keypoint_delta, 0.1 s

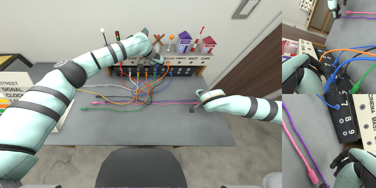R 330 467 264, 42 91 0, 0 0 100, 22, tips 14 15 90, 13 64 91, 5 37 62. L 93 384 448, 0 93 36, -100 0 1, 3, tips 15 -26 91, 16 -47 91, 6 -38 52. Base. Head 0 46. Camera 501, 0 83 55, 100 0 0

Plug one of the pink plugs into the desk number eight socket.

R498506499500501505500501496t500503500i500497500m501500500 L501500501503500500494500500t501494498i501506496m500500500 B500500500 E501500
